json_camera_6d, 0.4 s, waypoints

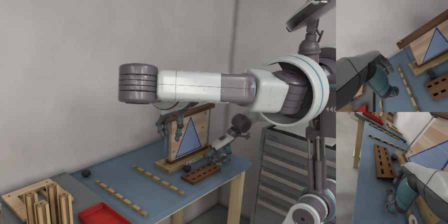R 274 278 1899, -5 94 33, -98 2 -21, 23, tips 24 27 133, 25 88 134, 9 54 93. L 13 103 1589, -4 94 34, 72 26 -64, 54, tips 21 -21 153, 30 -95 155, 5 -95 154. Base. Camera 894, 3 -94 -33
{"right": {"position": [0.274, 0.278, 1.899], "rotation": [0.204, 0.328, -0.922, -0.978, 0.024, -0.208], "gripper": 0.023, "thumb": [0.024, 0.027, 0.133], "index": [0.025, 0.088, 0.134], "middle": [0.009, 0.054, 0.093]}, "left": {"position": [0.013, 0.103, 1.589], "rotation": [0.694, -0.221, 0.686, 0.720, 0.261, -0.644], "gripper": 0.054, "thumb": [0.021, -0.021, 0.153], "index": [0.030, -0.095, 0.155], "middle": [0.005, -0.095, 0.154]}, "base": [0.000, 0.000, 0.000]}

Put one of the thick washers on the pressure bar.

{"right": {"position": [0.275, 0.287, 1.903], "rotation": [0.204, 0.327, -0.923, -0.978, 0.034, -0.204], "gripper": 0.024, "thumb": [0.024, 0.027, 0.134], "index": [0.025, 0.091, 0.135], "middle": [0.009, 0.054, 0.093]}, "left": {"position": [0.012, 0.104, 1.590], "rotation": [0.694, -0.221, 0.686, 0.720, 0.260, -0.644], "gripper": 0.054, "thumb": [0.021, -0.021, 0.153], "index": [0.030, -0.095, 0.155], "middle": [0.005, -0.096, 0.154]}, "base": [0.000, 0.000, 0.000]}
